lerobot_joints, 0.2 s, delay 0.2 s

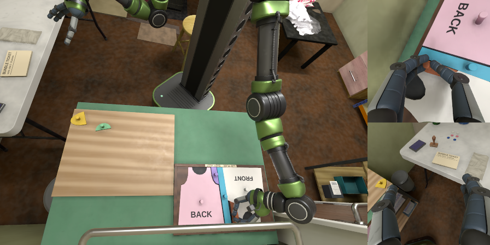R joints 23 2 131 50 -89 77, 569 -308 212, 77 -14 -62, -17 -98 0, 126, tips 0 -75 146, 12 74 147, -12 74 147. L joints 59 45 45 33 -109 -4, 525 708 46, 65 2 -76, -35 -88 -32, 3, tips 0 10 145, 12 -8 146, -12 -12 147. Torso joints 558. Base. Camera 695 418 766, -37 -17 -91, -71 69 15
{"right_j1.pos": 23.0, "right_j2.pos": 1.8, "right_j3.pos": 130.8, "right_j4.pos": 49.6, "right_j5.pos": -89.5, "right_j6.pos": 77.2, "right_grip.pos": 100, "right_thumb_x.pos": 0.0, "right_thumb_y.pos": -74.9, "right_thumb_z.pos": 145.6, "right_index_x.pos": 11.5, "right_index_y.pos": 73.6, "right_index_z.pos": 146.7, "right_middle_x.pos": -11.5, "right_middle_y.pos": 73.6, "right_middle_z.pos": 146.7, "left_j1.pos": 59.3, "left_j2.pos": 44.8, "left_j3.pos": 44.8, "left_j4.pos": 33.1, "left_j5.pos": -109.2, "left_j6.pos": -4.3, "left_grip.pos": 3, "left_thumb_x.pos": 0.0, "left_thumb_y.pos": 10.3, "left_thumb_z.pos": 145.0, "left_index_x.pos": 11.5, "left_index_y.pos": -7.9, "left_index_z.pos": 146.5, "left_middle_x.pos": -11.5, "left_middle_y.pos": -12.3, "left_middle_z.pos": 147.0, "t1.pos": 558.0, "forward.pos": 0.0, "left.pos": 0.0, "turn_left.pos": 0.0}

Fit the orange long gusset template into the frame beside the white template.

{"right_j1.pos": 23.0, "right_j2.pos": 1.8, "right_j3.pos": 130.8, "right_j4.pos": 49.6, "right_j5.pos": -89.5, "right_j6.pos": 77.2, "right_grip.pos": 100, "right_thumb_x.pos": 0.0, "right_thumb_y.pos": -74.8, "right_thumb_z.pos": 145.6, "right_index_x.pos": 11.5, "right_index_y.pos": 73.6, "right_index_z.pos": 146.8, "right_middle_x.pos": -11.5, "right_middle_y.pos": 73.6, "right_middle_z.pos": 146.8, "left_j1.pos": 58.8, "left_j2.pos": 43.1, "left_j3.pos": 47.3, "left_j4.pos": 31.3, "left_j5.pos": -108.6, "left_j6.pos": -5.1, "left_grip.pos": 0, "left_thumb_x.pos": 0.0, "left_thumb_y.pos": 4.8, "left_thumb_z.pos": 142.5, "left_index_x.pos": 11.5, "left_index_y.pos": -4.9, "left_index_z.pos": 145.2, "left_middle_x.pos": -11.5, "left_middle_y.pos": -4.5, "left_middle_z.pos": 144.0, "t1.pos": 558.0, "forward.pos": 0.1, "left.pos": -0.1, "turn_left.pos": 0.0}
